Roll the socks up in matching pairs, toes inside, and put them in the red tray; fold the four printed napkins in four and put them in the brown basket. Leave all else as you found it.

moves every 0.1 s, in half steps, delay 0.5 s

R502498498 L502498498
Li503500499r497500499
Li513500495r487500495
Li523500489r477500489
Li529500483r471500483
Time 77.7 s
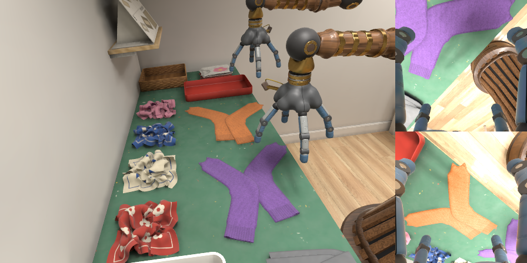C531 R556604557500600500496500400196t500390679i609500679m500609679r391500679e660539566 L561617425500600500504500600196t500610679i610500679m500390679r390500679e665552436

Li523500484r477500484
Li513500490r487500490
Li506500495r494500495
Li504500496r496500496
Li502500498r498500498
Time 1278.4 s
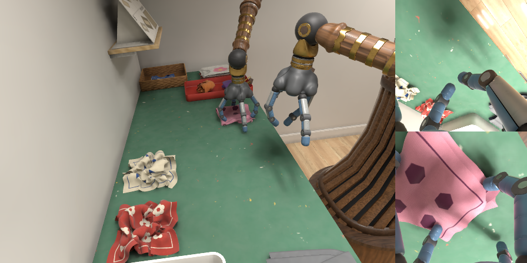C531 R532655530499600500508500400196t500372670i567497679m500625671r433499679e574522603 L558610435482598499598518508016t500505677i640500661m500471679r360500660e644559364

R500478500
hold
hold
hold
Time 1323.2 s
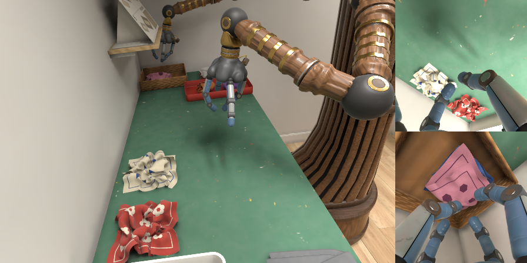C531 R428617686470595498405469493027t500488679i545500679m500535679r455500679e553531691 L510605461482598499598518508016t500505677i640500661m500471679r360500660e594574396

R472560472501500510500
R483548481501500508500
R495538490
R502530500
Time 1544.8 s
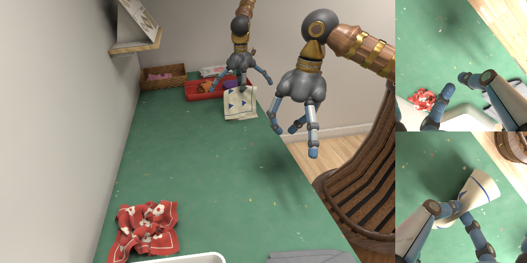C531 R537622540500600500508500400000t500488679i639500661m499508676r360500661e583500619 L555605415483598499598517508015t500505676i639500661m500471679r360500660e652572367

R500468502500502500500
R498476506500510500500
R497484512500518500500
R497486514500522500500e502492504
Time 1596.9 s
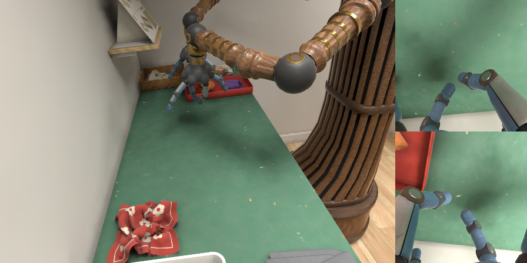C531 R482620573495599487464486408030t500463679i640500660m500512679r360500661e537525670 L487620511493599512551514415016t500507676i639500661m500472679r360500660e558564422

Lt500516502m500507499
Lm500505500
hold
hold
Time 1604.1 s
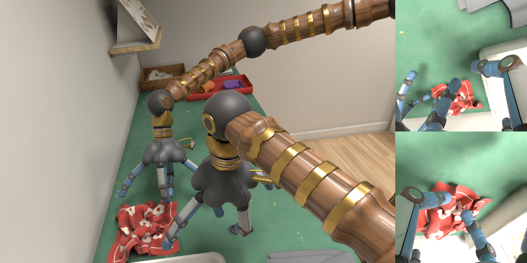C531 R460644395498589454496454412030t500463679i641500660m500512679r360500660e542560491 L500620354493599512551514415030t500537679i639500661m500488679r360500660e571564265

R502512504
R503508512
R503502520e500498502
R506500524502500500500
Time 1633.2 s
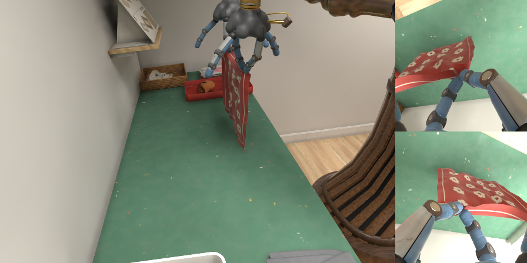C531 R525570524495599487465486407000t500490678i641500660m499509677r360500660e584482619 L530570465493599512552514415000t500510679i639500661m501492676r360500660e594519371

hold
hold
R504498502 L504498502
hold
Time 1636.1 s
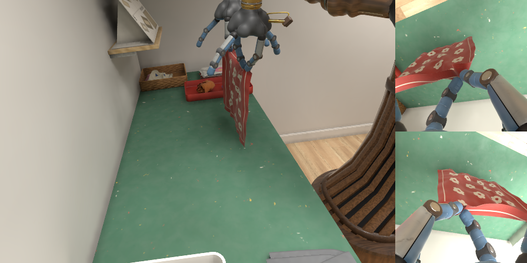C531 R528571525495599487465486407000t500490678i641500660m499509677r360500660e585482623 L533571466493599512552514416000t500510679i639500661m501492676r360500660e596521371

R550500493e504498506 L550502493
R550500493 L550500491
R550500493 L550500491e517502485
R550502493 L550500491
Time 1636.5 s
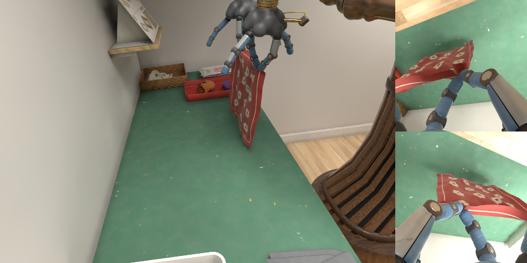C531 R539571523495599487465486407000t500490678i641500660m499509677r360500660e587480625 L544571464492599512552515416000t500510679i639500661m501492676r360500660e601523366

R548502493 L550502493
R544504497 L546504497
R542504501 L540506501
R540506505e506500508 L538506504
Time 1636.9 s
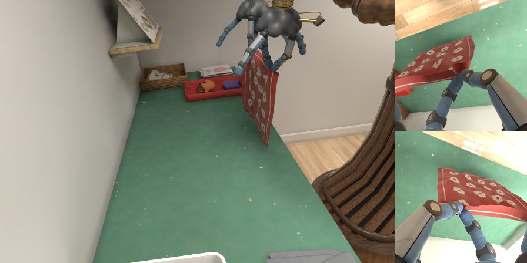C531 R549572522495599487465486407000t500490678i641500660m499509677r360500660e589479627 L555572462492599512552515416000t500510679i639500661m501492676r360500660e606525361

R538506506 L540506503
R538506504 L540504503
R540504503 L540504503
R542506503 L540506503e506502500
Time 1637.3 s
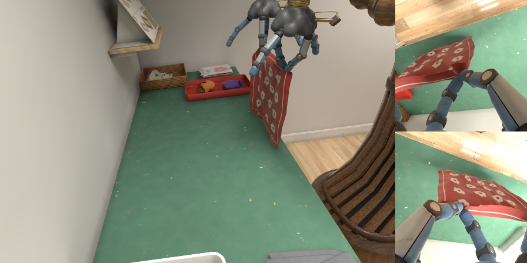C531 R559572521495599487465486407000t500490678i641500660m499509677r360500660e590480628 L565572461492599512552515416000t500510679i639500661m501492676r360500660e610527359

R540506503 L538506504
R540506503 L538506504
R536506504 L538508504
R524512502 L524512502
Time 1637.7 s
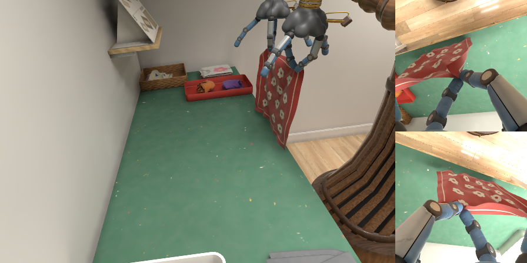C531 R567574522495599487465486407000t500490678i641500660m499509677r360500660e592480630 L573574461492599512552515416000t500510679i639500661m501493676r360500660e612530358

R512518501e498510500 L512516501
R504520500e496510498 L506520500
R504518500e496514496 L504520500
R506518500e496514496 L504520500
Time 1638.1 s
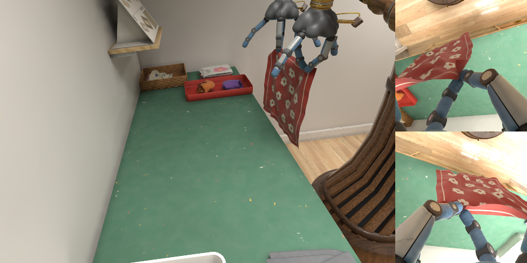C531 R576576522495599487465486407000t500490678i641500660m499509677r360500660e593481632 L581576462492599512552515416000t500510679i639500661m501493676r360500660e614532357

R506520500e496514496 L506520502
R506520500 L506518502
R504518500 L504516500
R504508500 L502510500
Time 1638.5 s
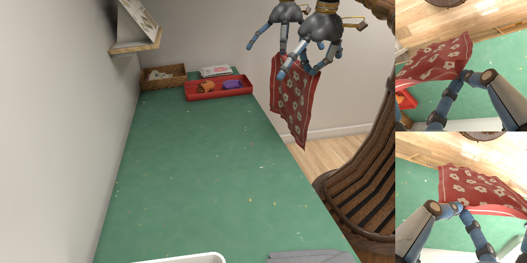C531 R578580523495599487465486407000t500490678i641500660m499509677r360500660e593484632 L584580462493599512552514415000t500509679i639500661m501495675r360500660e616534356

R504502500
hold
hold
hold
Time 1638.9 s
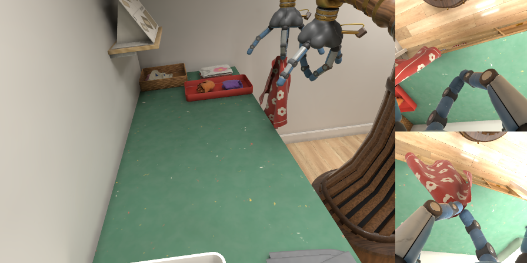C531 R579584523495599487465486407000t500490678i641500660m499509677r360500660e592487631 L584584463493599512552514416000t500510679i639500661m501495675r360500660e618537356

R500498500
R490500499 L492500499
R480500499 L480500497
R476502498 L476502496
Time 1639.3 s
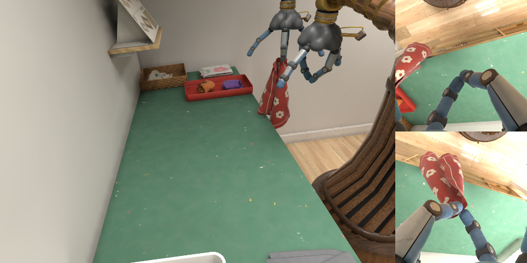C531 R579585523495599487465486407000t500490678i641500660m499509677r360500660e592487631 L584585463493599512552514416000t500510679i639500661m501495675r360500660e618537356

R476502498 L476502496
R478500495 L476500498
R478500497 L476500498
R478500497e494498494 L478502497
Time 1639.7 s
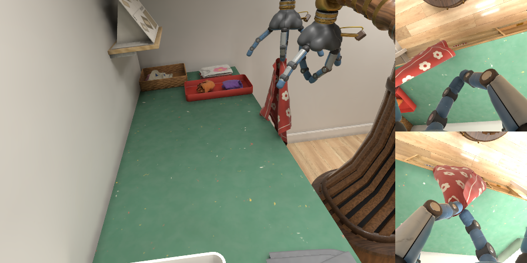C531 R577585522495599487465486407000t500490679i641500660m499509677r360500660e592487631 L583585462493599512552514416000t500510679i639500661m501495675r360500660e617537357

R476500498e491496489 L478502497
R476502498 L476500498
R476502498 L476500498
R476500496 L476502498
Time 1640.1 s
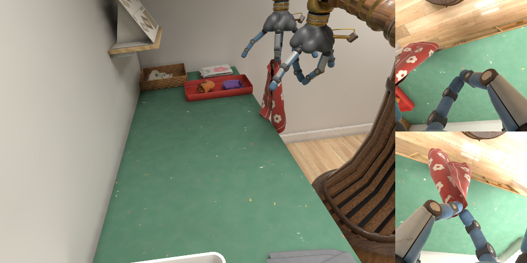C531 R571586522495599487465486407000t500490679i641500660m499509677r360500660e591488630 L577586462493599512552514415000t500510679i639500661m501495675r360500660e616536357

R476502496 L476502498e488490507
R478506497 L478506497
R478510497 L480510497
R480512497 L478514497
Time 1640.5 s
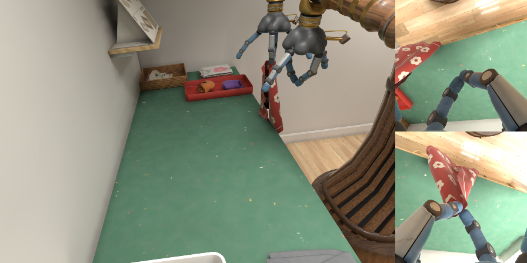C531 R566587521495599487465486407000t500490679i641500660m499509676r360500660e589488628 L571586461493599512552514416000t500510679i639500661m501495675r360500660e615535358

R480514497 L478514497
R478514497 L480514497
R478514497e491506491 L480512497
R480512497 L478512497
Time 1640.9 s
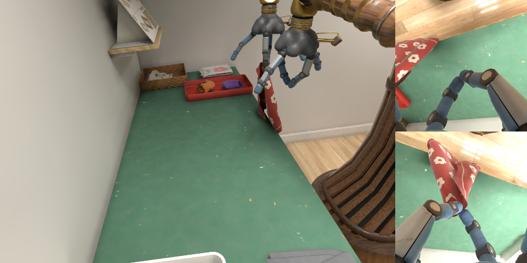C531 R560588521495599487465486407000t500490679i641500660m499509676r360500660e588489627 L565588461493599512552514415000t500510679i639500661m501495675r360500660e613534359

R478512499 L478512499
R478516499 L478516499
R478520497 L480520497
R480520497 L480520495
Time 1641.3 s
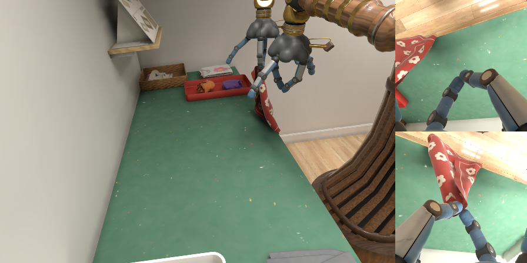C531 R554591520495599487465486407000t500490679i641500660m499509676r360500660e586491625 L560591460493599512552514415000t500510679i639500661m501495675r360500660e613535360

R480520497 L478520495
R478520497 L478520497e491498511
R478520497 L478522497
R478522497 L478522497
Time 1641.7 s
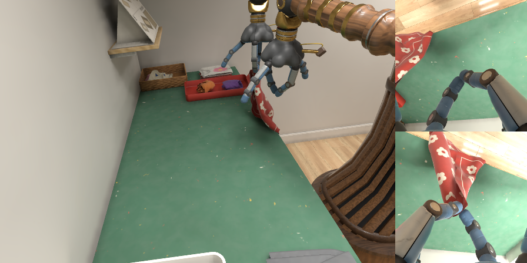C531 R549595520495599487465486407000t500490679i641500660m499509676r360500660e585494623 L554595460493599512552514415000t500510679i639500661m501495675r360500660e611536362

R480522497 L480520499
R480520497 L480520497
R480520497e491512485 L482520497
R482520497e491512485 L482520497
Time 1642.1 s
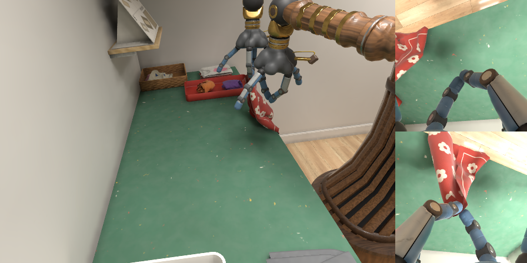C531 R544600519495599487465486407000t500490679i641500660m499509676r360500660e583497620 L549600459493599512552514415000t500510679i639500661m501495675r360500660e610537363

R482520497e491516483 L480520499
R482520497 L480520499
R480520499 L480520497
R480522499 L480520497
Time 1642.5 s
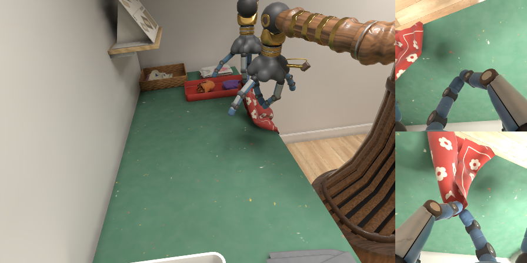C531 R538605519496599487465486407000t500490679i641500660m499509676r360500660e582500617 L544605459493599512552514415000t500510679i639500661m501495675r360500660e609538365

R480520497 L480520497
R480520497 L482520497
R482518499 L484520499
R492510499 L490512499
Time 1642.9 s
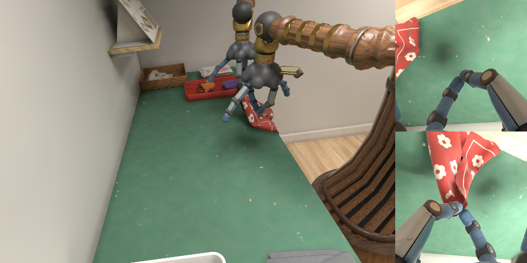C531 R534610518496599487465486407000t500490679i641500660m499509676r360500660e581504615 L539610459493599512551514415000t500510679i639500661m501495675r360500660e608540368

R500502500
hold
hold
hold
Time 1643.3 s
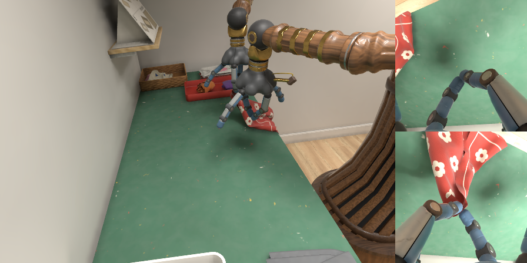C531 R529615518496599487465486407000t500490679i641500660m499509676r360500660e579507612 L534615458493599512552514415000t500510679i639500661m501495675r360500660e607541370

hold
hold
hold
Lt500501499m500499502
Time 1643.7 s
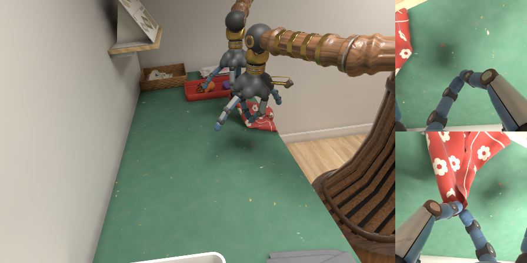C531 R528616518495599487465486407000t500490679i641500660m499509676r360500660e579508612 L533616458493599512551514415000t500510679i639500661m501495675r360500660e607541370

Lt500508500m499494501
Lt500508500m499494501
Lt500509500m499494501
Lt500509500m500494501
Lt500509500m500494501
Lt500510499m500494500
